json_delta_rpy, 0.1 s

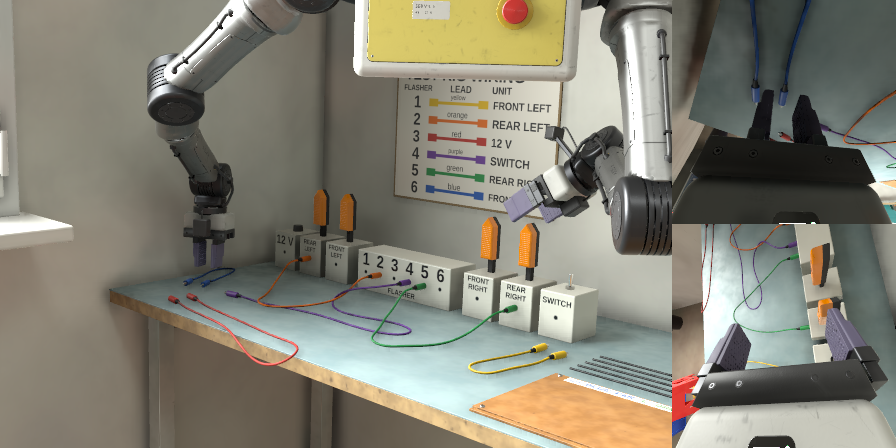R 239 -118 227, 41 68 -61, 80 -59 -12, 94. L 465 533 51, -5 1 -100, -13 -99 0, 27. Base. Camera -1334 -39 456, 97 16 -17, 17 -99 2

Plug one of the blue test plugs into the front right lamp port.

{"left": {"position": {"x": -0.1, "y": 0.2, "z": -8.8}}}
